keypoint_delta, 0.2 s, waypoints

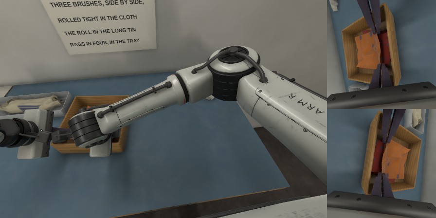R -194 474 280, -17 87 47, -2 -48 88, 4. L -330 475 275, 14 87 48, 3 48 -88, 4. Base. Head -10 50. Camera 519, 0 76 64, 100 0 0

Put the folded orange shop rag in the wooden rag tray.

R500501499500502496500498504 L500500501500508484499495511 E499500
